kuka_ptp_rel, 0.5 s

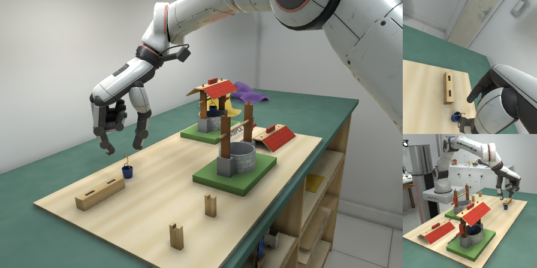R joints 27 43 58 11 91 -120, 727 -184 96, 1 0 -100, 54 84 1, 23, tips 21 35 177, 21 97 178, 9 61 105, -14 57 93, -31 55 84. Torso joints 432. Base. Camera 211 282 361, 51 -79 -34, -84 -54 -2

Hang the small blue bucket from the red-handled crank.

PTP_REL {A1 0.18, A2 1.70, A3 2.09, A4 2.08, A5 -3.67, A6 -1.13}
GRIP(17.4)
SET_thumb({thumb_x -0.1, thumb_y 2.4, thumb_z -0.5})
SET_index({index_x 0.4, index_y -3.5, index_z -0.5})
SET_middle({middle_x 0.1, middle_y -0.1, middle_z -1.2})
SET_ring({ring_x 0.0, ring_y 0.6, ring_z -1.3})
